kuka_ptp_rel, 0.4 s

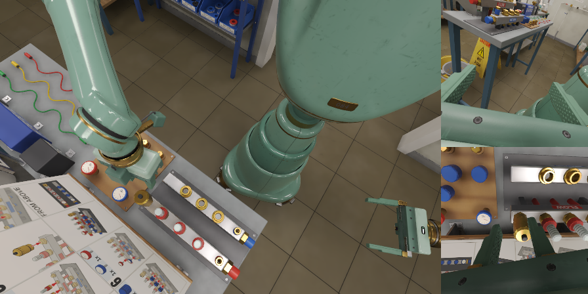R joints 51 72 -71 106 90 -78 65, 405 -386 175, 15 3 -99, 11 99 5, 39. L joints 7 30 -19 57 147 -99 92, 326 215 54, 7 -97 -21, -99 -8 6, 110. Torso joints 489. Base. Camera 485 -210 673, -38 -5 -92, -26 96 6

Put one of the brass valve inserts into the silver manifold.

R: PTP_REL {A1 -9.79, A2 7.77, A3 -2.76, A4 8.85, A5 -23.83, A6 18.95, A7 -40.83}
R: GRIP(34.0)
